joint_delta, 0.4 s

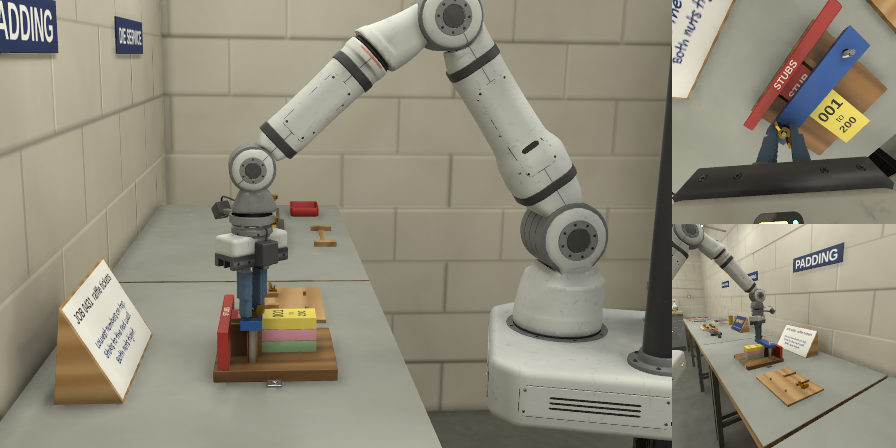R joints -19 27 107 0 46 52, 543 167 111, 1 0 -100, -55 -84 0, 16. Torso joints 513. Base. Camera 187 1342 502, 18 -96 -20, -98 -19 1

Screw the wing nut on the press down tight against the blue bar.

R500498498500504500516 B500500500
